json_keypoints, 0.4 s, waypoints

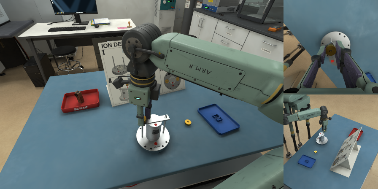R 538 -61 136, 0 0 -100, 90 -43 0, 23. Base. Head -9 40. Camera 240 -13 488, 76 -11 -64, -15 -99 0
{"arm": {"points": [538.1, -60.4, 256.0, 518.9, -51.4, 135.9, 557.9, -70.1, 136.0]}, "base": [0.0, 0.0, 0.000], "head": [-0.151, 0.699]}

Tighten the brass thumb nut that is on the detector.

{"arm": {"points": [538.0, -59.3, 256.1, 532.8, -41.1, 136.0, 542.8, -78.4, 136.2]}, "base": [-0.1, -0.1, 0.000], "head": [-0.149, 0.699]}
